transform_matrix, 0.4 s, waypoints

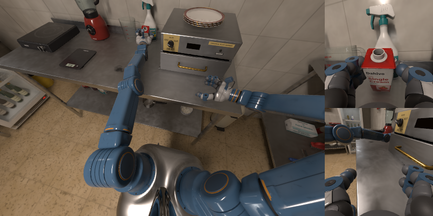R 457 -98 88, 33 92 -21, 94 -34 0, 85, tips 0 -55 116, 15 53 117, -15 53 117. L 869 355 104, 97 20 16, 21 -98 -2, 48, tips 0 37 116, 15 -34 117, -15 -34 117. Camera 47 17 494, 51 13 -85, 25 -97 0
right matrix: 0.069 0.940 0.334 0.457 0.195 -0.341 0.919 -0.098 0.978 0.002 -0.207 0.088; gripper: 0.085; thumb: 0.000 -0.055 0.116; index: 0.015 0.053 0.117; middle: -0.015 0.053 0.117
left matrix: -0.156 0.206 0.966 0.869 -0.056 -0.978 0.199 0.355 0.986 -0.023 0.164 0.104; gripper: 0.048; thumb: 0.000 0.037 0.116; index: 0.015 -0.034 0.117; middle: -0.015 -0.034 0.117

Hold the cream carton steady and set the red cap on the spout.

right gripper: 0.086; thumb: 0.000 -0.056 0.116; middle: -0.015 0.054 0.117
left matrix: -0.116 0.205 0.972 0.869 -0.053 -0.978 0.200 0.356 0.992 -0.028 0.125 0.107; gripper: 0.033; thumb: 0.000 0.027 0.113; index: 0.015 -0.026 0.115; middle: -0.015 -0.027 0.115
